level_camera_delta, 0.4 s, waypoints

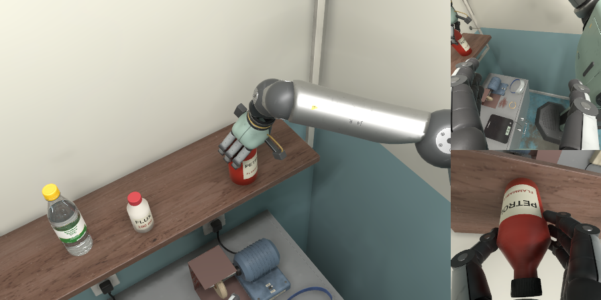R -27 868 793, -31 91 26, -69 -2 -72, 64, tips 0 -44 145, 23 32 147, 0 37 147, -23 31 146. L -3 749 279, 60 44 67, 69 14 -71, 126, tips 0 76 145, 23 -74 147, 0 -74 147, -23 -74 147. Camera 2282, -6 74 67, 100 8 0

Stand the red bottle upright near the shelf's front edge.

R500500500500500500502t500499500i500501500m500501500r500501500 L500500500500500500500
